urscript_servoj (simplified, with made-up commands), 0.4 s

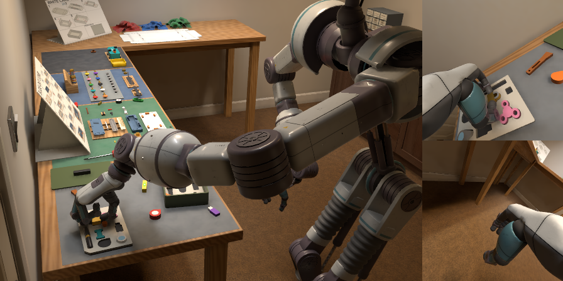R joints 11 63 -86 110 -23 -82 160, 74 -415 515, 0 -1 -100, 50 -86 1, 60, tips 21 18 153, 30 98 155, 6 98 154. L joints 99 25 -102 86 41 -66 86, 830 20 860, 1 2 -100, -99 -15 -1, 9, tips 24 -36 133, 27 -77 135, 9 -56 79. Torso joints 501. Base. Camera 806 1131 1676, -24 -86 -45, -97 26 2
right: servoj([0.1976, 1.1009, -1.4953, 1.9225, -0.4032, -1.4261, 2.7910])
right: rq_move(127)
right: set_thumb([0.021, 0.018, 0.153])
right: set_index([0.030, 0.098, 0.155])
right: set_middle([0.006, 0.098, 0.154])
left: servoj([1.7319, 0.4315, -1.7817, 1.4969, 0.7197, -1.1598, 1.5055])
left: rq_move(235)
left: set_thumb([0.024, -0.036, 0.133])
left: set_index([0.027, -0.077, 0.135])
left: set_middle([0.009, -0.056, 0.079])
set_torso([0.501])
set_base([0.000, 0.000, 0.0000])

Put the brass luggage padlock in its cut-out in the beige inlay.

right: rq_move(126)
right: set_thumb([0.022, 0.018, 0.153])
left: servoj([1.7279, 0.4307, -1.7820, 1.4941, 0.7168, -1.1576, 1.5063])
left: rq_move(255)
left: set_thumb([0.024, -0.040, 0.132])
left: set_index([0.027, -0.073, 0.134])
left: set_middle([0.009, -0.056, 0.078])
set_base([0.000, 0.000, -0.0001])
